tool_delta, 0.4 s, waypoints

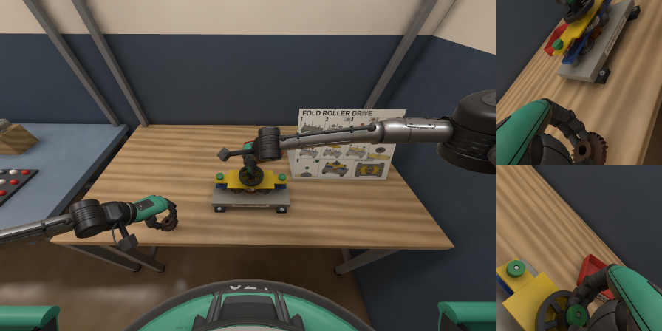R 8 437 374, 0 100 0, -23 0 97, 20, tips 10 29 124, 24 61 125, 7 65 126, -10 43 56, -22 42 51. L -271 537 229, 0 100 0, -58 0 -81, 20, tips 15 -28 124, 24 -62 125, 6 -63 126, -10 -43 56, -22 -41 51. Base. Head 0 47. Camera 606, 0 75 66, 100 0 0

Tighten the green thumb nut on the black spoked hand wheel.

R496500499500499501507t502495500i500506500m500505499r500500501l500500500 L503443467499500501485t501487496i499506498m500507497r500500500l500500500 B500500500 E500499
